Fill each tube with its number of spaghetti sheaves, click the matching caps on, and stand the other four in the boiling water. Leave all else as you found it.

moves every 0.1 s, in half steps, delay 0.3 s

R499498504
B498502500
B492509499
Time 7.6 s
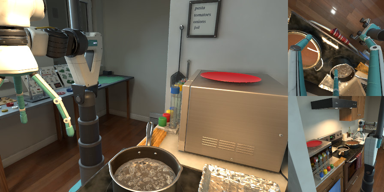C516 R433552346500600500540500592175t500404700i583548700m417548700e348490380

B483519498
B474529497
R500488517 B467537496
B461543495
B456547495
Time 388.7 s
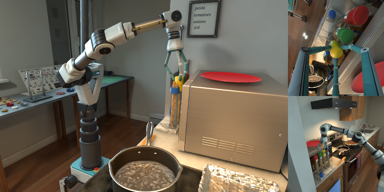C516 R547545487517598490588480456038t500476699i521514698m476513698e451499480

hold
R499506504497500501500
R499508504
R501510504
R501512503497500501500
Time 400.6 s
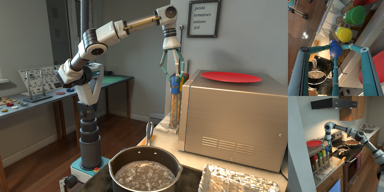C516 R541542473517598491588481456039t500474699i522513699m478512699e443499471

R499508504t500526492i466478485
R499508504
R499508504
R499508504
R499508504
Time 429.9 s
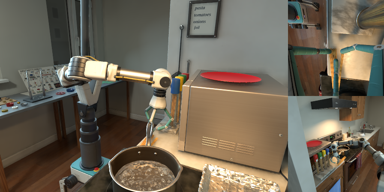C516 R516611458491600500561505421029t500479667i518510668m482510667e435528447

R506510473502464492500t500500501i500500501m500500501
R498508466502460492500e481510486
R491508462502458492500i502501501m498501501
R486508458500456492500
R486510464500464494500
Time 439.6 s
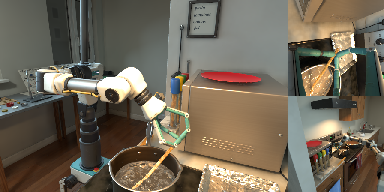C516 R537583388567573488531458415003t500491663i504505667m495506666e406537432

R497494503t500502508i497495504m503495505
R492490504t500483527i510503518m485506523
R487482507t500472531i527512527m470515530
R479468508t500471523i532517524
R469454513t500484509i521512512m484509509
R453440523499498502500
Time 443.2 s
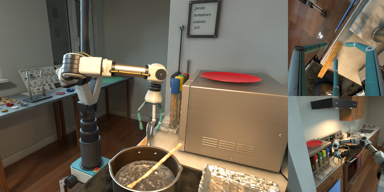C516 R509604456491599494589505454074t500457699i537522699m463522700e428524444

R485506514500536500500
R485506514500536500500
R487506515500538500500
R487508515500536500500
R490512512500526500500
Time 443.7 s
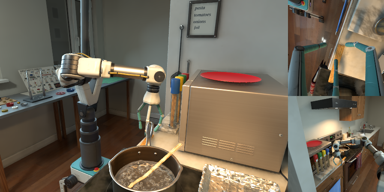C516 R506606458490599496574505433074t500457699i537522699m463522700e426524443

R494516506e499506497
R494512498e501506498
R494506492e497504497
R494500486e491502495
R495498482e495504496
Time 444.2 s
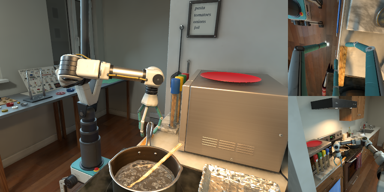C516 R504609460489599498562505422074t500457699i537522699m463522700e426525442

R500498479
R507496479
R511496478
R511496478
R511496478
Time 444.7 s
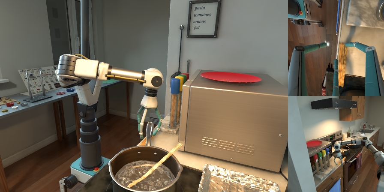C516 R504610456489599498562506422074t500457699i537522699m463522700e425525442

R510496480
R507492492
R504488501
R500482508
R499480510
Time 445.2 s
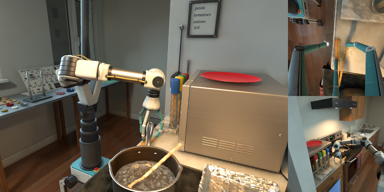C516 R506609451489599498562506422074t500457699i537522699m463522700e426526442

R497484510
hold
hold
hold
R496500505501494498500t500503495i497498492m503498494
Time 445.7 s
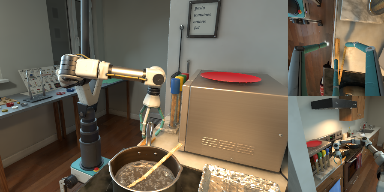C516 R506607452489599498562506422074t500457699i537522699m463522700e426525443

R494506506501488498500t500508480i492495477m507496479
R491510510501484496500t500512470i490494471m510494470
R491514510501482496500t500511477i492495479m508495477
R492518512502482494500t500511489i492495491m508495489
R495524515502480494500t500510498i492495498m508495498
R501526517502480494500t500505500i496498500m505498500
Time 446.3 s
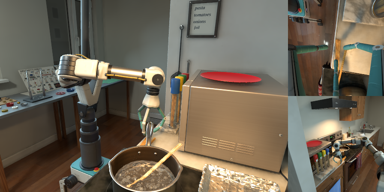C516 R506608453490600498567505426048t500469673i526515672m474515673e424526442

R505526516502478494500t500501500m501500500
R514524515502476494500t500504498i496498498m504498498
R522522511502472494500t500502500i498499500m502499500
R530516497502472494500t500503498i496497498m504497498
R537510482502474494500t500499501i501500501m499500501
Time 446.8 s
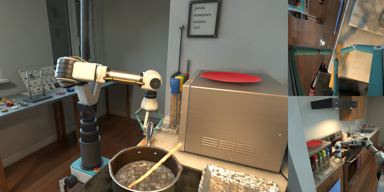C516 R506613455494600498577503436029t500479667i518511667m482511667e423529440

R544504468502478494500e523516507
R544500461502480494500e522512509
R530504465501486496500
R513508473
R498512480
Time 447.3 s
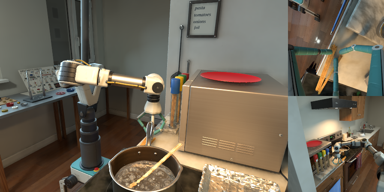C516 R513616453498600499587501451025t500481667i516509667m484509667e427531441

R494512486
R494506492
hold
hold
hold
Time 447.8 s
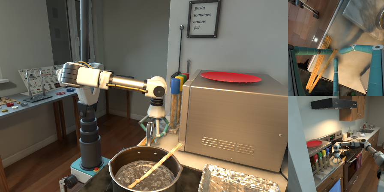C516 R516618447500600500590500456025t500481667i516509667m483509667e427533441

Rt500503500i498499500m503499500
R499498502t500505500i496498500m504498500
Rt500505500i496498500m504498500
Rt500505500i496498500m504497500
R499498504t500505500i496498500m504497500
Rt500499500i496497500m500499500
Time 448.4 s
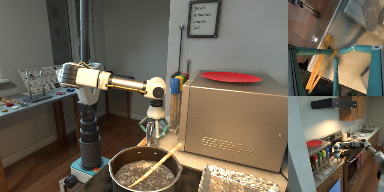C516 R516619447500600500590500455018t500485667i514508667m487508667e427533441

Ri496497500m499500500
Ri496497500
Ri496497500
Rt500502499i499498499m502499499
Rt500505497i497497496m505497497
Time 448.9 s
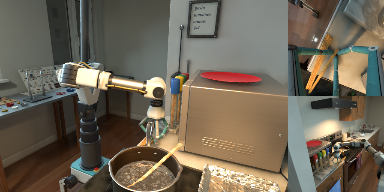C516 R516619447500600500590500455012t500485668i508506668m488507668e427533441

Rm505497497
Ri497496497
Ri498496499
Rt500504499m501498500
hold
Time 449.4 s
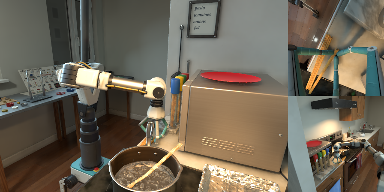C516 R516619447500600500590500455008t500487666i506505666m492505666e427533441

hold
hold
Rt500507496i494494495m505496496
Rt500512493i489492492m510493493
Rt500513492i487490490m512492492
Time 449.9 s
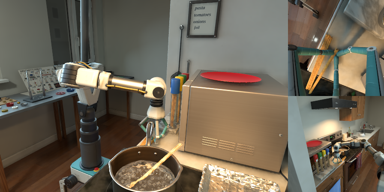C516 R516619447500600500590500455007t500487667i505505667m493505666e427533441

Rt500512493
Rt500510496
hold
hold
R499496502
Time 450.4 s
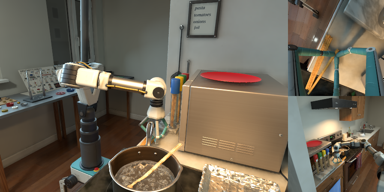C516 R516619447500600500590500455003t500491663i503506666m494506666e427533441

R499494502
R499490502
R499484504
R504472508
R507464511
R508468509
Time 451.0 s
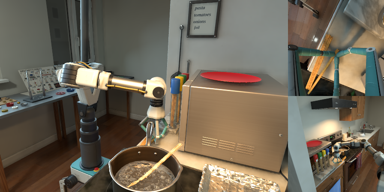C516 R516618447500600500590500455003t500491663i503506667m494506666e427533441

R504480508
hold
hold
hold
R504480508
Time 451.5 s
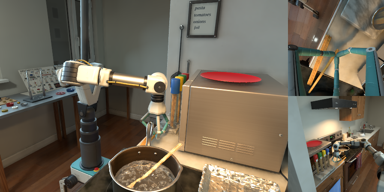C516 R517613448500600500589500455003t500491663i503506667m494506666e428531442

R509460511501500498500
R511432518502500494500
R503410524503504490500
R478394531505508485500e446464485
R449388535507514477500e406464471
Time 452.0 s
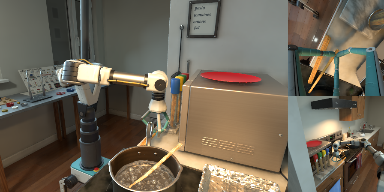C516 R518609449501600500589500455003t500491663i503506667m494506666e428529442

R421386538508518469500e366468460
R402388539511520466500
R409384524511520464500
R430380501511522464500
R475382467511522464500
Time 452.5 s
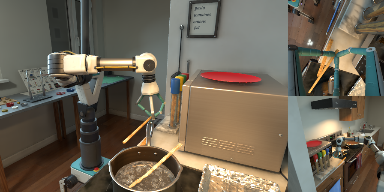C516 R509587455518598504584487447003t500491663i503506667m494506666e409522437

R517390438511522464500
R554402414511522464500e474506496
R578414403512522462500e501506498
R589428396512522462500e515508498
R594442393510522461500e524514497
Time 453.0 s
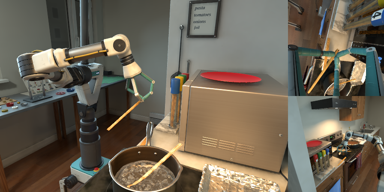C516 R506564449543590507569472434003t500491663i503506667m494506666e390524433

R594460387509520463500e530518497
R588478385506520466500
R569510385506516473500
R550544388504512480500
R520578403
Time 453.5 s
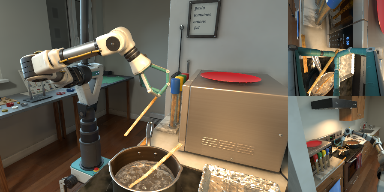C516 R527552426565576506550463422003t500491663i503506667m494506666e395525433

R496596419
R480596443
R473586458499502497500
R476570476
R480556483
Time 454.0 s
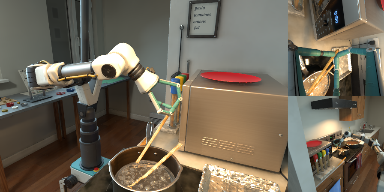C516 R532566406571570504543461419003t500491663i503506667m494506666e397535431

R485540489
R488528492
R492516498
hold
hold
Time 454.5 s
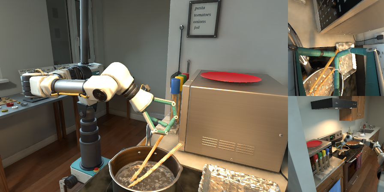C516 R529578401572569504542460419003t500491663i503506667m494506666e393541430

hold
Rt500509497i489489491
R497494503t500502508i496494504m504495504
R492488504t500482527i510502518m486505523
R486480504t500471531i528512526m470515529
R475466505t500475520i534517523m473515521
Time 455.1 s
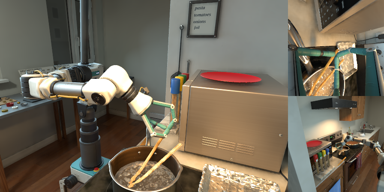C516 R528579401572569504542460419003t500491666i503506670m494506669e392541430

R465452506499498502500t500484509i522512513m484509509e479484500
R451436516495494509500i508505504e478472504
R443428537492488518500e486460506
R442434572489482530500e500452508
R444448604487476542500t500501500e517446512
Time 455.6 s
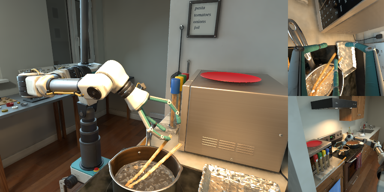C516 R523573401571570504544460419074t500457699i538522700m463522699e389539430

R456476635485472550500e539442514
R469500652481470555500e559442518
R485528657480468557500e574446523
R495546656481468555500e594452527
R501568645481468555500e606464531
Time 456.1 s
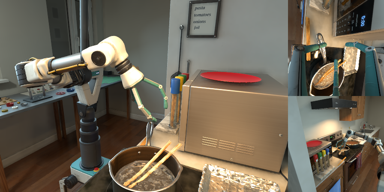C516 R512566422549587506565468432074t500457700i538522700m462522699e392528432

R505586631481468553500e613474535
R504606608481468553500
R503620585485470550500
R500620554487476542500
R495610530490482531500
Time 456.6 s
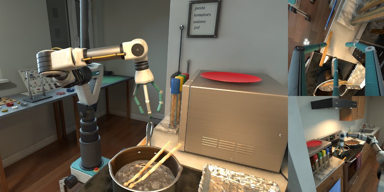C516 R509581449512599499587489452074t500457700i538522700m462522699e412520439

R494584513494490519500
R492558504
R496530501
hold
hold
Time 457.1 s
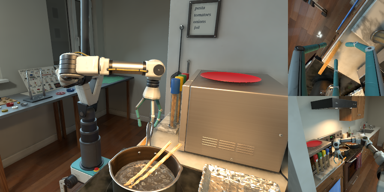C516 R507602456491599493593506464074t500457700i538522700m462522699e426525443

hold
R496500507500510500500e497494501
R493504510500522500500e500500500
R489504515498532499500e496498499
R486506517500536500500
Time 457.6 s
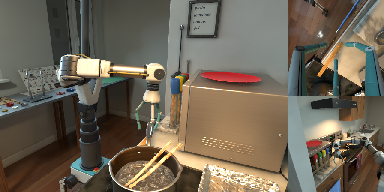C516 R507604455491599493593506463074t500457700i538522700m462522699e426525443

R486506517501538498500
R487506515500538500500
R487506515500538500500
R487506515500536500500
R486506517500536500500
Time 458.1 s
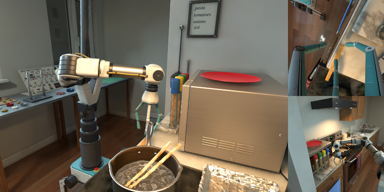C516 R505605458490599495581505442074t500457700i538522700m462522699e425525442

R487506515500534500500
R490510512500526500500
R494514506
R494512498
R494506492
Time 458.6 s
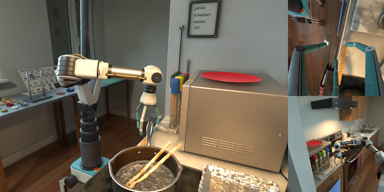C516 R502607461489599498564506424074t500457700i538522700m462522699e424526441

R496500486
R497498482
R500496479
R505498476e498500499
R510496476
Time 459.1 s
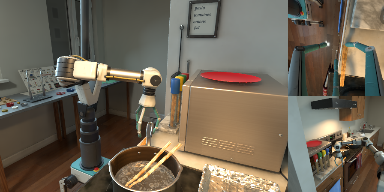C516 R501609459489599498563506422074t500457700i538522700m462522699e423527440

R511496478
R512496481
R510496482
R507494492
R504488501
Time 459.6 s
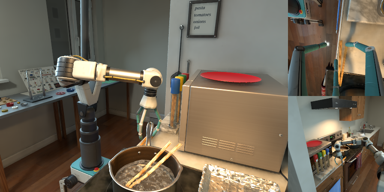C516 R503609454489599498563506422074t500457700i538522700m462522699e423527441

R501482509
R499478510
hold
hold
hold
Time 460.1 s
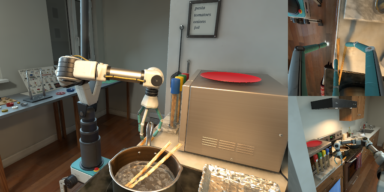C516 R504607453489599498563506422074t500457700i538522700m462522699e424526441

hold
R499496504
R499500504501496498500t500506487i495497487m505497488
R498504506501490496500t500511472i490494472m510494473
R500510506501484496500t500511472i490494472m510494472
R500512508501480496500t500510483i492495483m508496482
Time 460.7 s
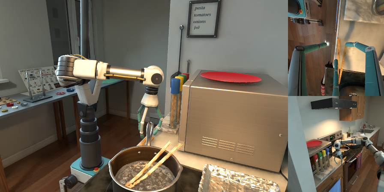C516 R504606453489599498563506422073t500457699i537522699m463521699e424526441

R501516511502480494500t500511495i492495494m508496494
R500518513502480494500t500506499
R502522515502482494500t500505500i495497500m504497500
R505524516501482496500t500502499i498499499m502499499
R513526519501482496500t500507497i493496497m507496497
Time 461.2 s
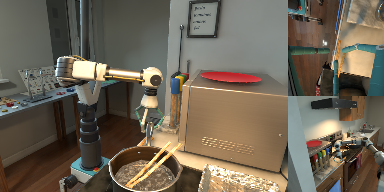C516 R505609454492600498571505430033t500478668i520511668m480512668e422528440

R517526520501480496500t500501499i498499499m502499499
R524522512502478494500t500504499i494497498m506497498
R527516494502476492500t500498502i503502502m497501502
R531508474502476492500t500498502
R533500460502476492500
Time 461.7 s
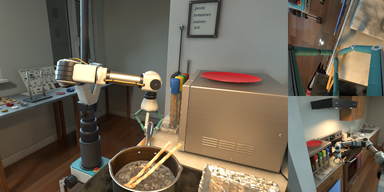C516 R507614457495600499580503440020t500483666i513508666m486508666e424530440

R528500458502480494500
R515506467e506510500
R501512475
R495512484498498499500
R493510489
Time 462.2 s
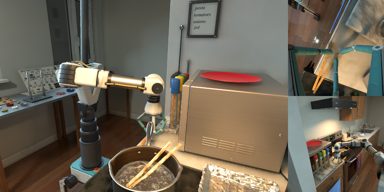C516 R513616451500600500589500454025t500481668i516510667m483509668e425533440

hold
hold
hold
hold
Rt500505500i496497500m505498500
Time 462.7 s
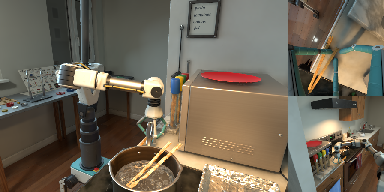C516 R513619448500600500589500455025t500481667i516510667m483509668e425534439

hold
Rt500505500i496498500m504498500
Rt500505500i496498500m504497500
Rt500499500i496498500m504497500
Rt500499500i496497500m499500500
Ri496497500
